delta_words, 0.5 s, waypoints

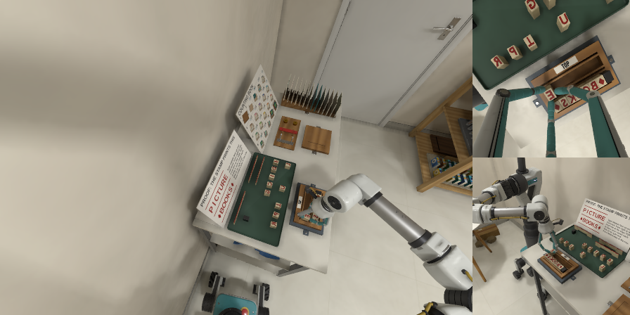R 305 873 265, -6 99 10, 98 4 18, 24, tips 0 -21 199, 12 7 198, -18 10 199. Camera 935, 0 84 54, 100 1 0

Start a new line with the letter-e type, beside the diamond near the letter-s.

R left 3 down 9 near 2 tipnear 2 tipright 5 close 15t500502499i501500500m503496499
